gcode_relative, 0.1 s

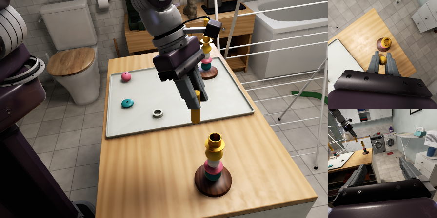R 231 -238 182, 70 71 -7, 71 -70 2, 94. L 436 418 241, 40 5 -92, 12 -99 0, 20. Base. Camera 693 110 565, -58 49 -65, 70 70 -10

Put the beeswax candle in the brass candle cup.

T2 G91 G1 X4.7 Y-2.5 Z2.9 A0.0 B0.0 C-0.7 S0.2
